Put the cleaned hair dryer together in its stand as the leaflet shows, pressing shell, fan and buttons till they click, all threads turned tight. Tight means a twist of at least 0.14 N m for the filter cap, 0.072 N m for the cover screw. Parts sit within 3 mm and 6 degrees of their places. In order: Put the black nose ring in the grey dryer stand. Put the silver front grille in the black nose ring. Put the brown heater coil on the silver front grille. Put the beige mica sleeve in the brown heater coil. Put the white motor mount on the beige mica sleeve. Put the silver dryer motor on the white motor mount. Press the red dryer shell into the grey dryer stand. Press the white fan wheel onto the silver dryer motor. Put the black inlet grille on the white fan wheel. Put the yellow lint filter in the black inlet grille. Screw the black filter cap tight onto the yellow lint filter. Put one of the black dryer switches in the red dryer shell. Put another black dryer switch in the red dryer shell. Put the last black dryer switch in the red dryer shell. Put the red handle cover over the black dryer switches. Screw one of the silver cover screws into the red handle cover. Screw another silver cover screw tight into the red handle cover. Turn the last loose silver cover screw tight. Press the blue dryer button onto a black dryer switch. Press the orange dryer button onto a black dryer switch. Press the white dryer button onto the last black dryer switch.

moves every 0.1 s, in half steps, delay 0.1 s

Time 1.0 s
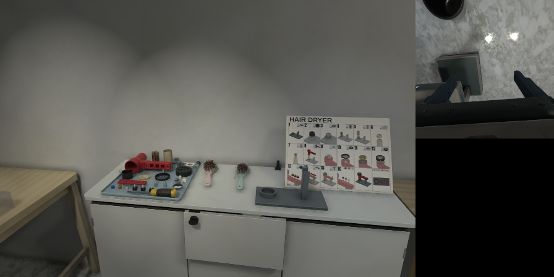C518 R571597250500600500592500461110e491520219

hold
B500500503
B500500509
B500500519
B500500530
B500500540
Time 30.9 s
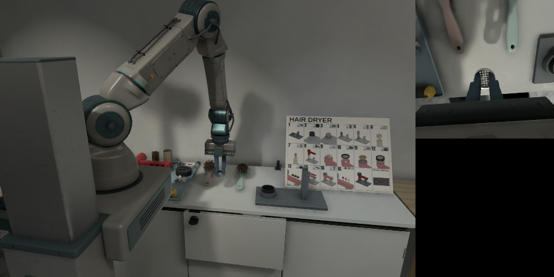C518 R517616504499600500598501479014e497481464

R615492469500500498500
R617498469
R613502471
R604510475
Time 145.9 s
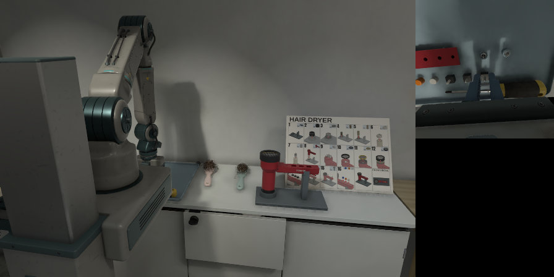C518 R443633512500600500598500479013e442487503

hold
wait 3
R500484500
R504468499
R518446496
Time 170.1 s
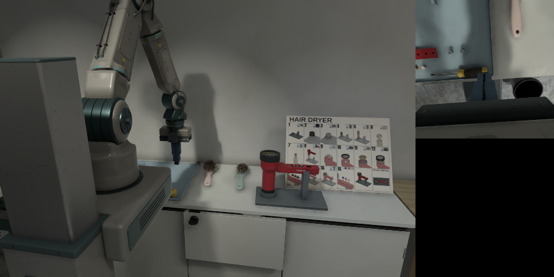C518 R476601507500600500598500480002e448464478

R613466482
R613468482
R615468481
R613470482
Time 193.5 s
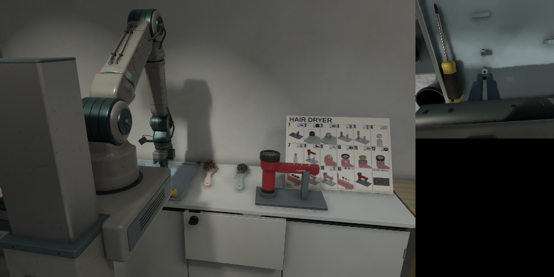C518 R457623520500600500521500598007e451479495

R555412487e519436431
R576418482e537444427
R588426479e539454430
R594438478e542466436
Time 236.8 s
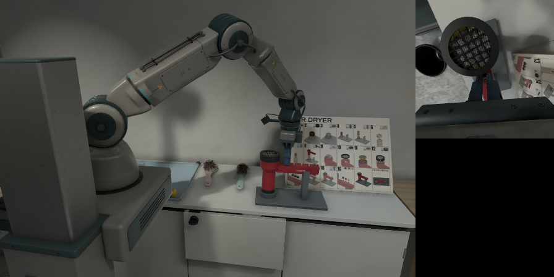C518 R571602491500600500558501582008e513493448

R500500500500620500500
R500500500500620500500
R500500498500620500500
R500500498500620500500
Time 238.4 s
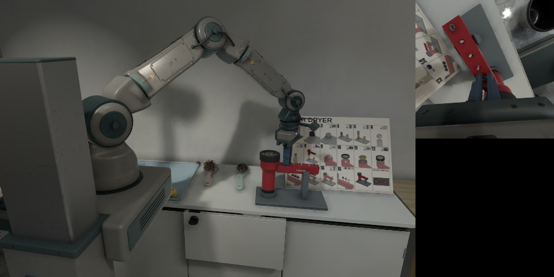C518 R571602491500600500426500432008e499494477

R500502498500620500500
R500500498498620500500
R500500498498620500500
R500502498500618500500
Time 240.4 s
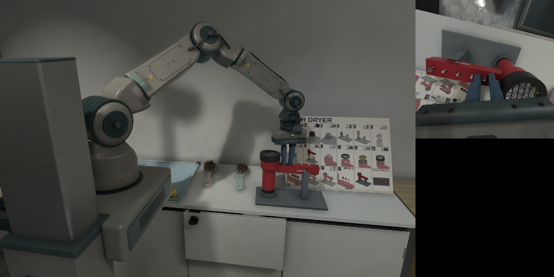C518 R571602490500600500405500470015e497496480

R500500500500380500500
R500500500500380500500
R500500500500380500500
R500500500500380500500
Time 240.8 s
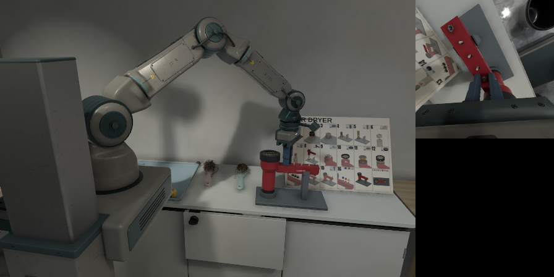C518 R571602490500600499459499409015e501493473

R500500502500380500500
R500500500500382500500
R500500500500382500500
R500500500500380500500
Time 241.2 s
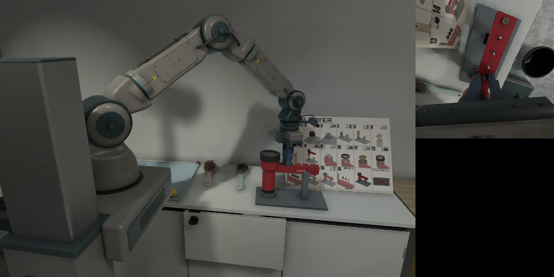C518 R571603490500600499539500408015e504491466

R500500500500380500500
R500500500500380500500
R500500500500380500500
R500500500500380500500
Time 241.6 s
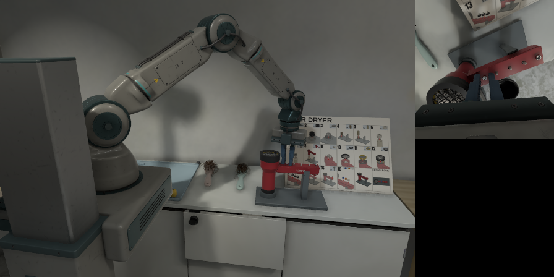C518 R571603490500600499595500468015e508491459

R500500500500382500500
R498500500500382500500
R500500500502380500500
R500500500502380500500
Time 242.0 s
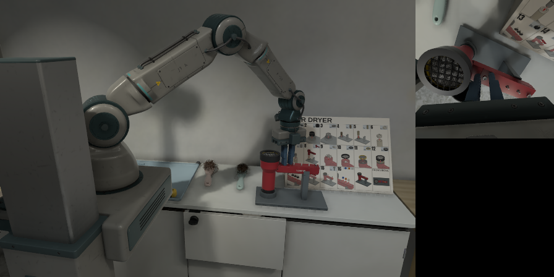C518 R571603491500600500587501549015e511492452

R500500500500380498500
R498500500500382498500
R500500500500406500500
R502500500500450500500
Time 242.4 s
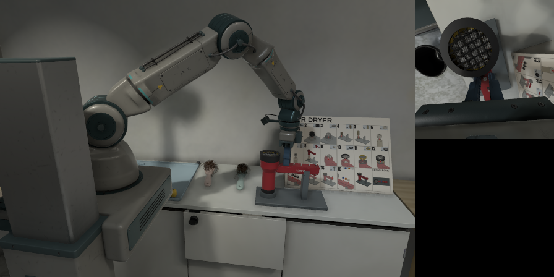C518 R571603490500600500527500596015e514493445

hold
hold
R498500500
hold
hold
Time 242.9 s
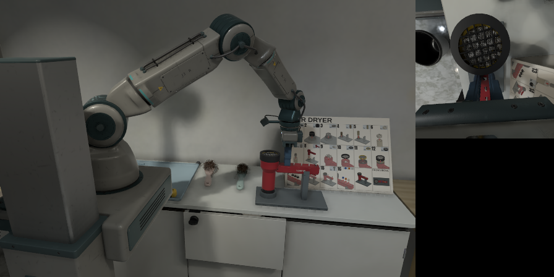C518 R571603491500600500521500598015e514494445

R498500500500500500485
hold
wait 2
R500500500500508500500
R500500498500546500500
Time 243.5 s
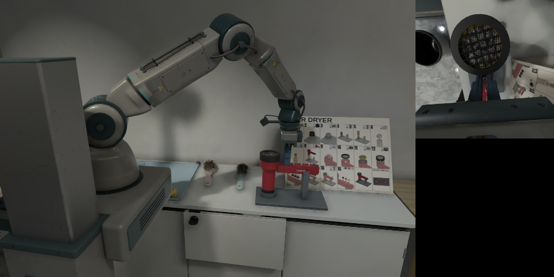C518 R571603491500600500521500598008e514493445

R500500498500588500500
R500500500500612500500
R500500500500618502500
R500500500500618502500
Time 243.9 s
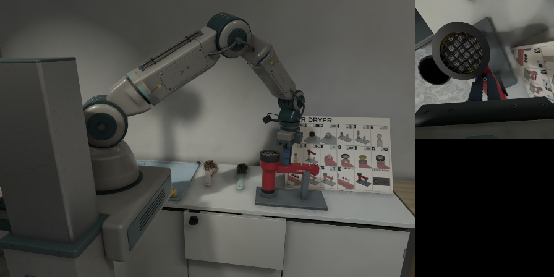C518 R571603491500600500573500569008e512492451

R500500500500618500500
R500500498500618500500
R500500498500618500500
R498500498500618500500
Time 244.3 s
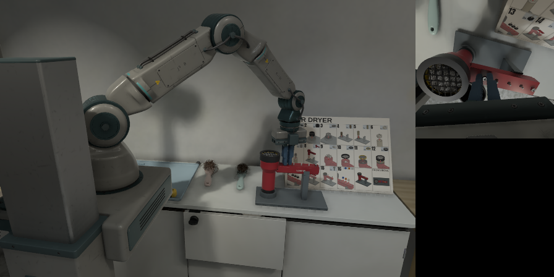C518 R571603491500600500600500493008e508491458

R500500500500486500500
hold
hold
hold
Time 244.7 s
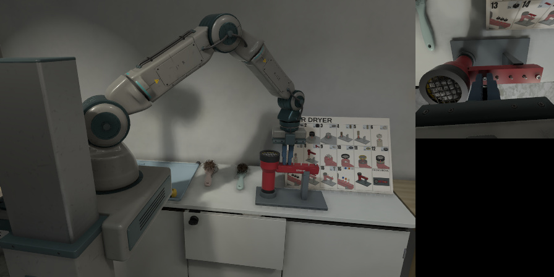C518 R571603491500600501599500489008e508491457

hold
R500500500500500500510
R500500500500500500507
hold
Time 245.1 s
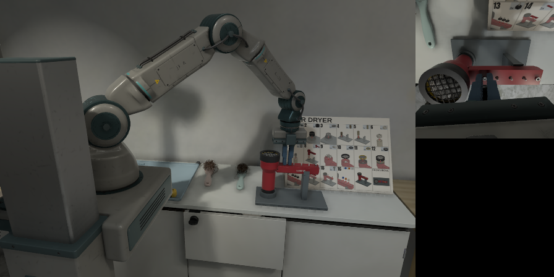C518 R571603491500600500599500489018e508491457

hold
R500500500500498500500
R500500500500470500500
R500500500500432498500
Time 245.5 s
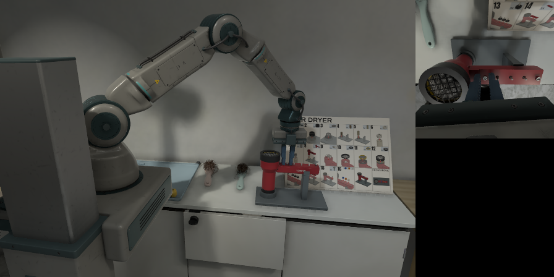C518 R571603491500600500600500491015e509491457

R500500500500404498500
R500500500500396498500
R500500500500394500500
R500498500500394500500
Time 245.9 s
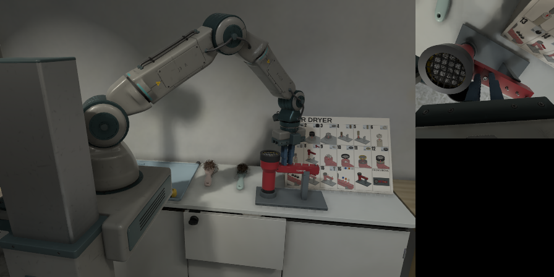C518 R571603491500600500585500553015e512492451

R500498500500394498500
R500498500500396498500
R500500500500424500500
R500500500500464500500
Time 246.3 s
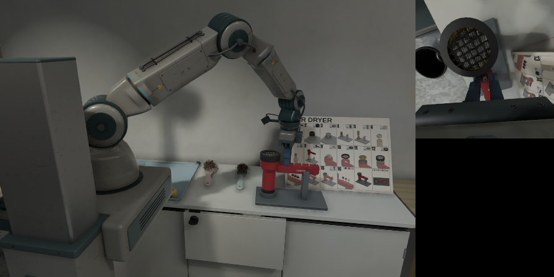C518 R571602490500600500528500596015e514493445

hold
hold
R500500500
hold
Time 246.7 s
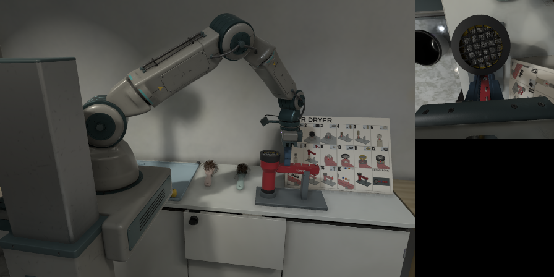C518 R571603491500600500520500598015e514493445

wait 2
R500500500500500500485
hold
R502502500
hold
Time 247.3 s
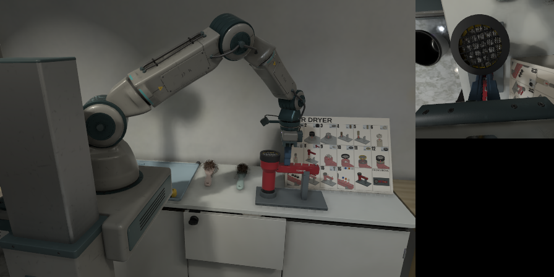C518 R571603491500600500520500598007e514494445

R500502500500502500500
R500502500500530500500
R500502500500572500500
R500502500500600500500
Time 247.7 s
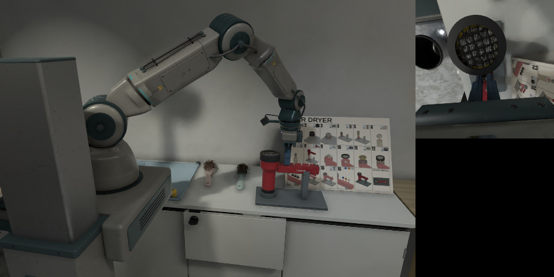C518 R571603491500600500541500591007e514493447

R500502500500610502500
R500502500500610502500
R500502500500610502500
R500502498500610500500
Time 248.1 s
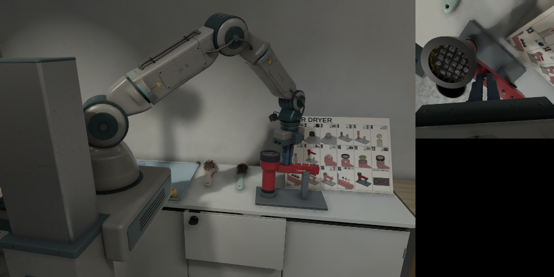C518 R571603491500600500593500537007e510491453

R500502498500610500500
R500502498500610502500
R500502500500610502500
R500502500500610502500
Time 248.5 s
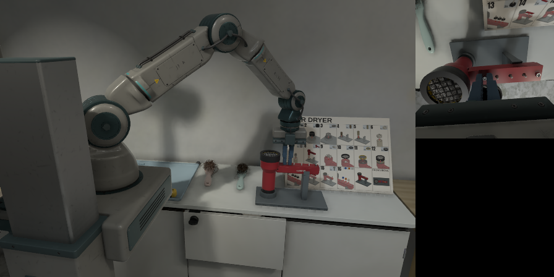C518 R571602491500600501593500462007e507491459

R500502500498610502500
R500502498500610502500
R500502498500610502500
R498502498500610502500
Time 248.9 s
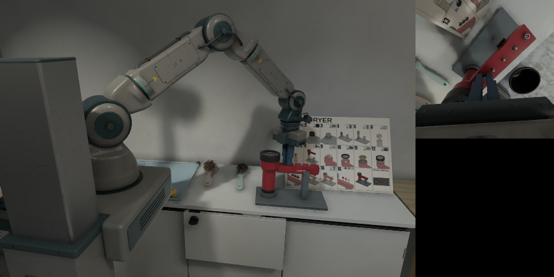C518 R571602491500600501540501408007e504491466

R500500500500496500500
hold
hold
hold
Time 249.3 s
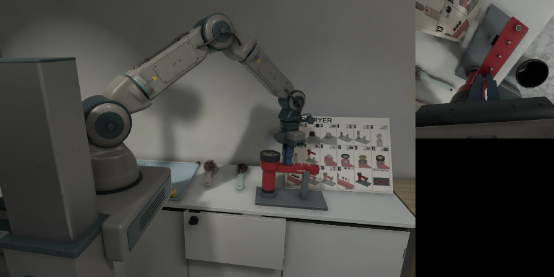C518 R571602491500600501542501409007e504491466

hold
hold
R500500500500546500500
R500500500500592502500
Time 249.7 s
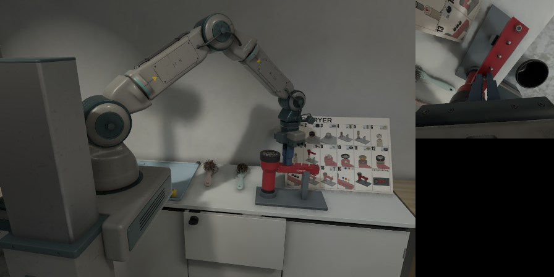C518 R571602491500600501533501406007e504491467

R500500498500618502500
R500500500500612502500
R500500500500574500500
R500500500500532500500
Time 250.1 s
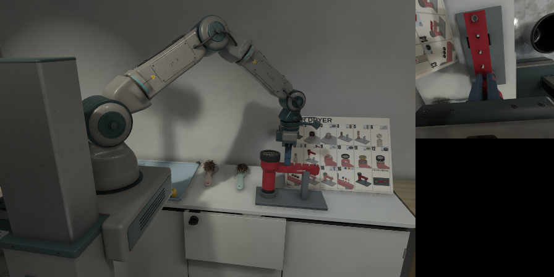C518 R571602491500600501463501407007e501493473

hold
hold
R500500498500500500510
R500500498500500500508
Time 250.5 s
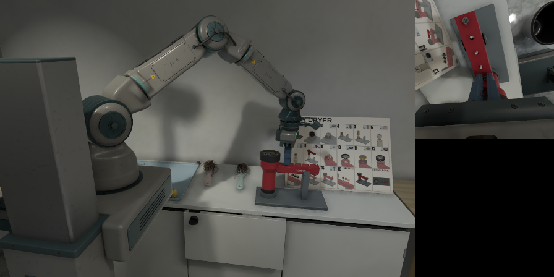C518 R571602491500600501461501408017e501493473

R500498500
R500488500500496500500
R500476500500490500500
R502472500500470500500
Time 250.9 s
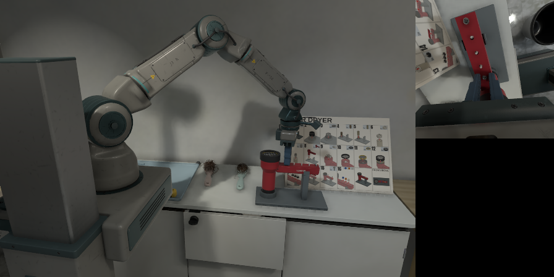C518 R571600491500600501463501407015e500491472

R504478499500448498500
R508482499500426498500
R512482498500414498500
R518482496500410500500
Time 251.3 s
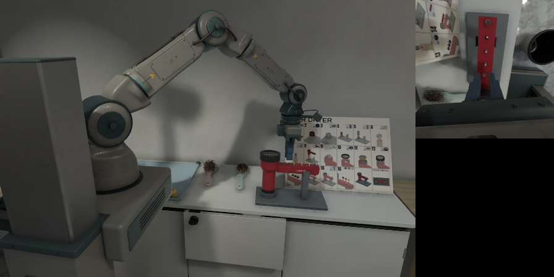C518 R573596490501600501509501400015e501489468

R520486495500408500500
R524490495500408498500
R524494495500408498500
R524496495500408498500
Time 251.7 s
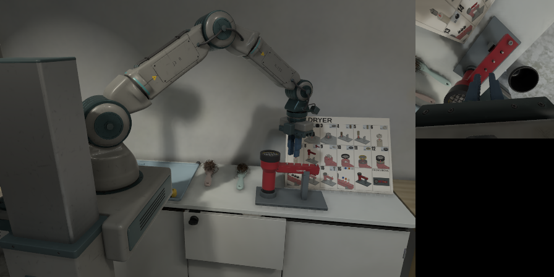C518 R577594489500600501567501426015e506490461

R526498495500406498500
R526498495500406498500
R526498495500408498500
R524500495500408498500
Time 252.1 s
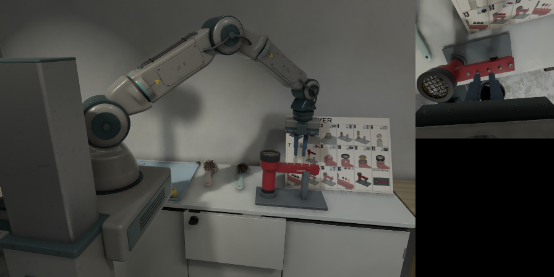C518 R582593488500600501598500482015e511493456

R524502495498408498500
R524504495498408498500
R526506497500408500500
R526506497500408500500
